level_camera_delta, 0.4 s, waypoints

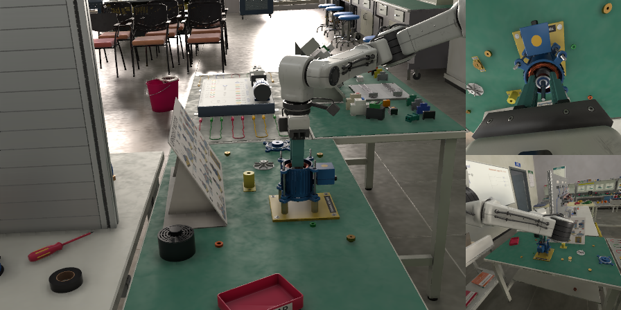R 137 494 1243, -1 100 0, 1 0 -100, 27. Base. Camera 1369, -2 36 93, 100 5 0

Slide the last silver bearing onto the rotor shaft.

R500499500500500499515 B500500500
